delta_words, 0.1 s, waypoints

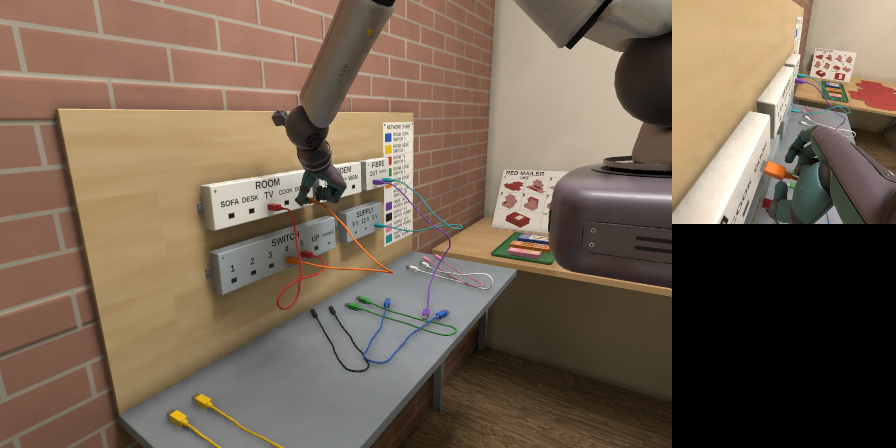R -62 163 873, -38 85 36, 68 0 74, 15, tips 17 26 107, 17 68 108, 6 45 71, -10 41 62, -22 40 57. Base. Camera 1278, -1 24 97, 100 4 0

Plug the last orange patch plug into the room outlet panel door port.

R right 8 down 1 near 8 tipaway 1 ccw 5 tipleft 2 close 1t500500500i500500500m500500502r500500503l500500501 B500500500
